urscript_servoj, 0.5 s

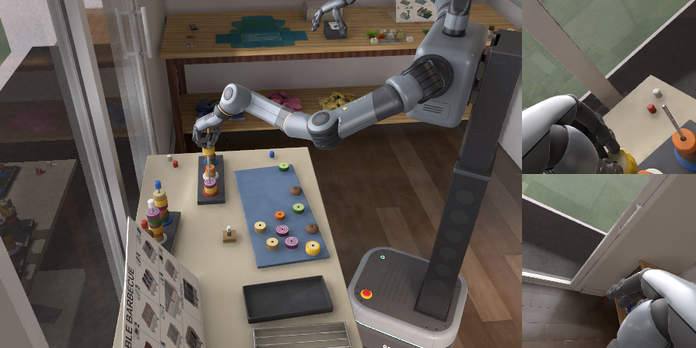R joints 50 92 -32 109 -98 71 -146, 538 -272 394, 0 0 -100, 100 0 0, 96, tips 17 -13 122, 29 106 123, 6 107 125, -18 107 121. L joints 47 46 -48 71 33 -63 62, 734 335 163, 2 0 -100, -90 -44 -2, 9, tips 16 -34 123, 25 -59 124, 6 -59 123, -13 -40 67. Torso joints 736. Base. Camera -119 1554 1121, 38 -71 -60, -89 -46 -1
servoj([0.8694, 1.6054, -0.5541, 1.9067, -1.7147, 1.2414, -2.5413]) # right
rq_move(0) # right
set_thumb([0.017, -0.013, 0.122]) # right
set_index([0.029, 0.106, 0.123]) # right
set_middle([0.006, 0.107, 0.125]) # right
set_ring([-0.018, 0.107, 0.121]) # right
servoj([0.8269, 0.8111, -0.8397, 1.2358, 0.5726, -1.1054, 1.0904]) # left
rq_move(231) # left
set_thumb([0.016, -0.034, 0.123]) # left
set_index([0.025, -0.059, 0.124]) # left
set_middle([0.006, -0.059, 0.123]) # left
set_ring([-0.013, -0.040, 0.067]) # left
set_torso([0.736])
set_base([0.000, 0.000, 0.0000])

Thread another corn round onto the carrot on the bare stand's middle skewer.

servoj([0.8867, 1.5818, -0.5616, 1.8909, -1.7269, 1.2591, -2.5440]) # right
servoj([0.8068, 0.7246, -0.9148, 1.0674, 0.5394, -0.9647, 1.1175]) # left
rq_move(199) # left
set_thumb([0.017, -0.028, 0.125]) # left
set_index([0.025, -0.066, 0.126]) # left
set_middle([0.006, -0.067, 0.127]) # left
set_torso([0.734])
